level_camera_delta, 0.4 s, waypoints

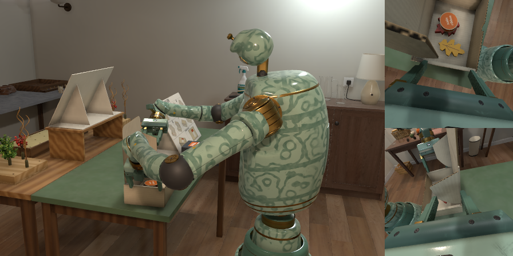R -172 474 1560, -14 52 -84, -98 2 18, 54. L -161 561 1292, 8 89 46, 98 1 -20, 99. Base. Camera 646, 0 25 97, 100 -2 0

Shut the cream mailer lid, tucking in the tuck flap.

R480428514572498486496 L501510501499500500501 B500500500
